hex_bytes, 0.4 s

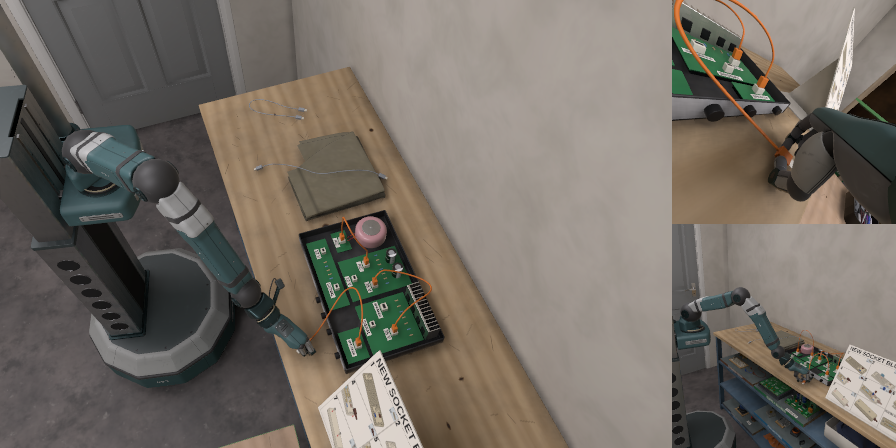R -87 1408 529, 24 97 -8, 70 -23 -68, 4, tips 18 33 106, 19 60 108, 6 44 65. Base. Camera 1410, 0 83 55, 100 0 0

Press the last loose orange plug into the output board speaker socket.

7EA7EF81C90C6CC682F6D7F47E780A7F181D80D8007FC837800800800
